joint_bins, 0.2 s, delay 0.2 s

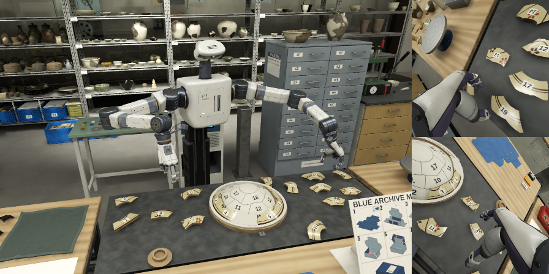R joints 64 79 -60 116 77 -82 36, 449 -370 206, -34 0 -94, 94 -1 -34, 96, tips 15 -12 123, 23 106 124, 6 106 125, -10 40 66, -21 39 60. L joints 75 57 -83 73 65 -78 64, 594 463 103, -29 -17 -94, -64 -70 32, 55, tips 14 -11 125, 24 -82 125, 7 -82 125, -10 -40 66, -21 -39 60. Torso joints 769. Base. Camera 1514 -698 849, -83 39 -40, 44 90 -2

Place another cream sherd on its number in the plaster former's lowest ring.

128 128 128 128 128 128 128 255 128 128 128 128 128 128 128 128 128 128 128 128 128 128 128 124 128 130 114 113 123 164 148 128 128 128 128 128 128 128 128 128 128 128 128 128 128 128 128 128 128 128
